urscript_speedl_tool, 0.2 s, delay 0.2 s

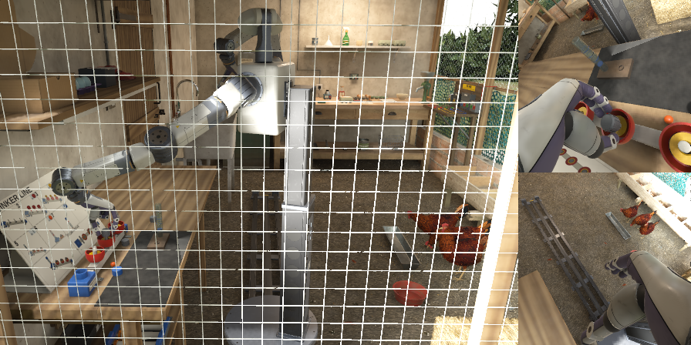R -141 221 2013, -34 92 19, 82 18 55, 96, tips 15 -12 123, 21 106 124, 4 106 125, -13 107 122, -28 104 102. L -521 620 1273, 0 100 0, -74 0 -67, 33, tips 15 -22 124, 24 -70 125, 6 -70 125, -10 -42 57, -22 -41 52. Base. Camera 1571, 0 31 95, 100 -1 0

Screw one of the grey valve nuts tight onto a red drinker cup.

speedl(in_tool([0.000, 0.000, 0.000, 0.00, 0.00, 0.00]), a=5) # right
rq_move(0) # right
set_thumb([0.000, 0.000, 0.000]) # right
set_index([0.000, 0.000, 0.000]) # right
set_middle([0.000, 0.000, 0.000]) # right
set_ring([0.000, 0.000, 0.000]) # right
set_little([0.000, 0.000, 0.000]) # right
speedl(in_tool([-0.003, 0.003, 0.000, 0.00, 0.00, -2.05]), a=5) # left
rq_move(159) # left
set_thumb([0.000, 0.000, 0.000]) # left
set_index([0.000, 0.000, 0.000]) # left
set_middle([0.000, 0.000, 0.000]) # left
set_ring([0.000, 0.000, 0.000]) # left
set_little([0.000, -0.004, 0.006]) # left
set_base([0.000, 0.000, 0.00])
